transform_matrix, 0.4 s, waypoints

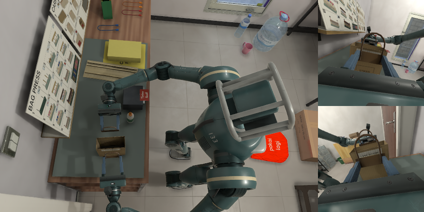R 539 -44 145, -10 99 -9, 100 10 -1, 63. L 516 107 161, 10 -99 6, -99 -10 -2, 63. Base. Camera 436 310 1259, -11 -40 -91, -99 0 12
right matrix: 0.004 0.995 -0.098 0.539 0.089 0.097 0.991 -0.044 0.996 -0.013 -0.088 0.145; gripper: 0.063
left matrix: -0.024 -0.995 0.102 0.516 0.059 -0.103 -0.993 0.107 0.998 -0.018 0.061 0.161; gripper: 0.063
base: 0.000 0.000 0.000

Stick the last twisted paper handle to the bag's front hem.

right matrix: -0.004 0.995 -0.097 0.538 0.006 0.097 0.995 -0.039 1.000 0.003 -0.006 0.146; gripper: 0.061
left matrix: -0.013 -0.995 0.098 0.523 0.140 -0.098 -0.985 0.104 0.990 0.001 0.141 0.152; gripper: 0.061
